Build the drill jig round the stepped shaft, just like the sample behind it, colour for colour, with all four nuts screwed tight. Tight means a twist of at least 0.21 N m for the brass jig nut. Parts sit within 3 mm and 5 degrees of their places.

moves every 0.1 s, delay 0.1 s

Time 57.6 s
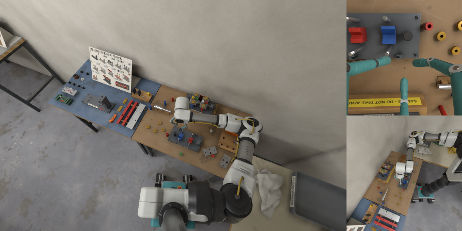C563 R511757371497600508450492586044t500464700i521512700m479512700e593682325

R448511559513540504500
R448521559514540503500e431519513
R447528559514539501500e419518510
R449534556514537499500e411517504
R453534550513534498500e406510499
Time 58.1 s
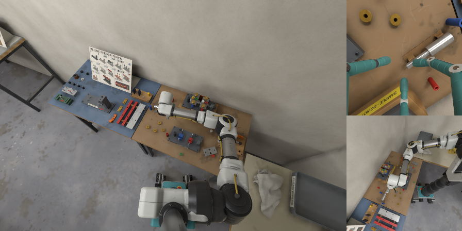C563 R490765398503597526507474596044t500464700i521512700m479512700e561689331

R464526539511526498500e419504495
R475517527508518499500e439501493
R488509514505510499500
hold
hold
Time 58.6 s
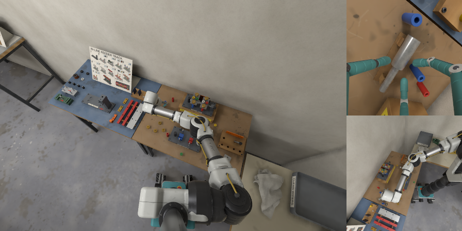C563 R479774412515593533536464586044t500464700i521512700m479512700e538690329

R500499499
R500499499501499500500
hold
hold
Rt500495500i498499500m502499500
